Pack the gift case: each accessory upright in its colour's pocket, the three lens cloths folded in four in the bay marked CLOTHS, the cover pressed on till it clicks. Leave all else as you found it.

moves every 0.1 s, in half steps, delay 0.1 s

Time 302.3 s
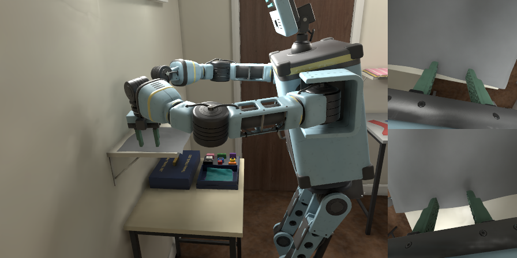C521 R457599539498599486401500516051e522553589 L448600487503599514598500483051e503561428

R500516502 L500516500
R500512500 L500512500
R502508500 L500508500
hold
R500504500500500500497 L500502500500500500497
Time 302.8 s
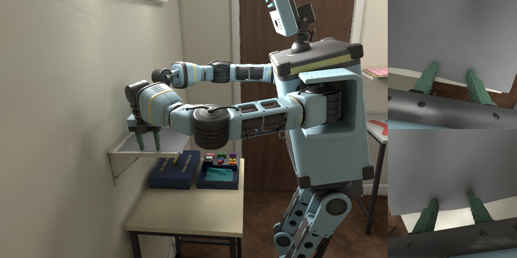C521 R458602539497599486401500516051e523555589 L448603487502599514598500483051e503563428

R500504498500500500496
hold
R500504500500500500503
hold
hold
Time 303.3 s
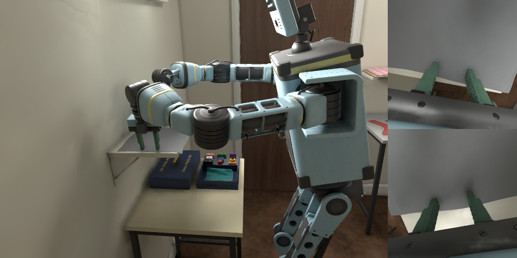C521 R458602539497599486401499516050e523555590 L448603487502599514598500483048e503563428

hold
L500502498500500500503
R500504498500500500496 L500502498500500500496
L500502500
hold
R498504500500500500497
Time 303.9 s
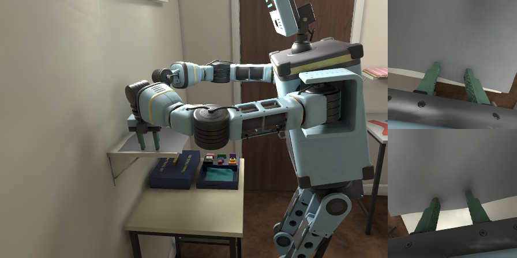C521 R458602539497599486401499516046e523555590 L448603487502599514598500483044e503563427

hold
hold
R500504498500500500496 L498502500500500500496
hold
R500504500500500500497 L500502500500500498497
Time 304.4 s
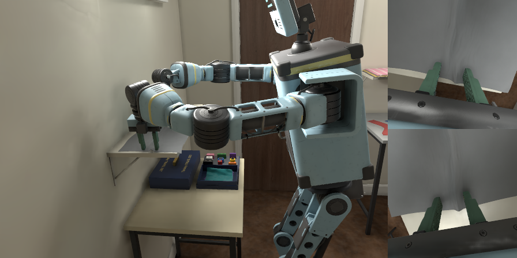C521 R458602539497599486401499516039e523555590 L448603487502599514598500483040e503563427

hold
L500504500500500500500
R500504500500500498496 L500504500500500500496
hold
R498504498 L498502500500500500497
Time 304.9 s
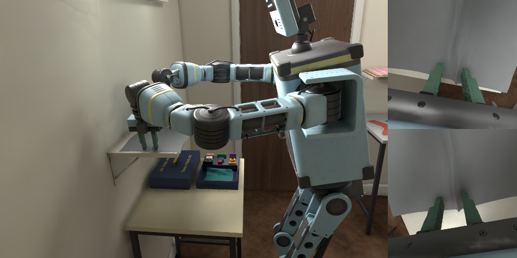C521 R458602539498599486401500516032e523555589 L448603487503599514598500483033e503563427

hold
hold
R500504500500500500496 L500502500500500500496
hold
R500504500500500500497
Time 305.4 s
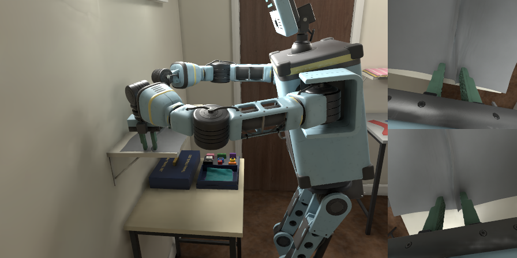C521 R457602539497599486401500516028e523555589 L448603487502599514598500482026e503563427

hold
hold
R500504500500500500496 L498502500500500500496
hold
R500504500500500500497 L500502500500500500497
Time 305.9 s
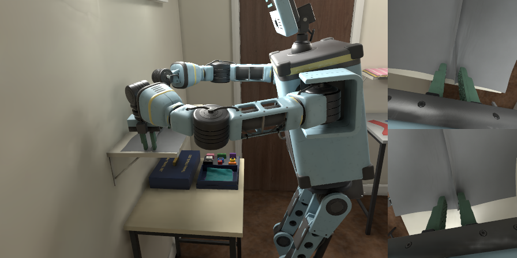C521 R458602539497599486401499516021e523555590 L448603487502599514598500483022e503563427

hold
hold
R500504500500500498496 L498504500500500498496
hold
R500504498500500500497 L500504500500500500497
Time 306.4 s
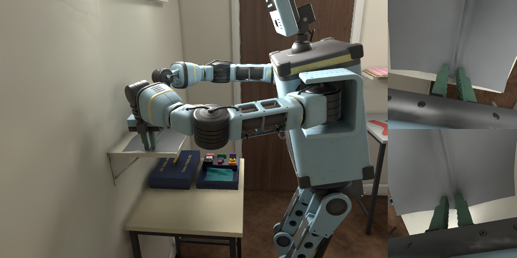C521 R458602539497599486401500516015e523555589 L448603487503599514598500483015e503563428

hold
hold
hold
R500504500500500500497 L500504500500500500497
L500504500500500500497
R500504498500500498497 L500502500500500498497
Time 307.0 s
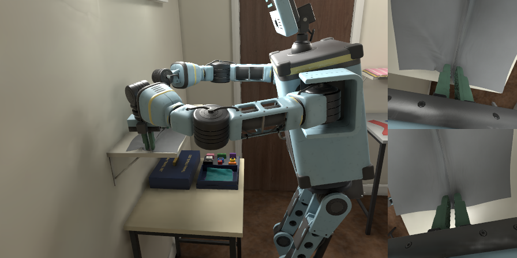C521 R458602539497599486401499516009e523555590 L448603487502599514598500483009e503563427

hold
R498504500500500500497 L498504498500500500497
hold
R500504500
R500504500500500500506 L498504500500500500506
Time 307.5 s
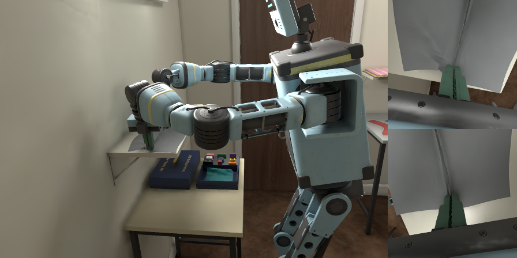C521 R458602539497599486401499516002e523555589 L448603487502599514598500482002e503563427

hold
hold
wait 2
R500500500 L500500498
R500496500500502502500 L500496498500500502500
R500488500500502504500 L500486498501498506500
